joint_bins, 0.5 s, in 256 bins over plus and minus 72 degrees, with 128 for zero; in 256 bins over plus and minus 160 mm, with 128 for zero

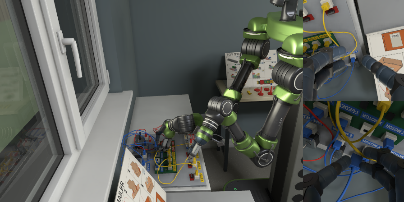R joints -46 41 65 116 98 106, 652 144 115, 52 -8 -85, -35 89 -30, 14, tips 0 -12 145, 12 23 146, -12 15 145. L joints 13 10 140 157 104 50, 501 336 200, 42 -11 -90, 35 93 5, 23, tips 0 20 145, 12 -19 146, -12 -19 147. Torso joints 491. Base. Camera 593 1196 877, 6 -90 -44, -100 -3 -8

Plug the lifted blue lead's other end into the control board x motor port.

128 127 119 129 124 137 0 128 128 128 128 128 128 128 128 128 129 128 128 129 128 127 46 128 128 128 128 128 128 128 128 128 128 128 128 128
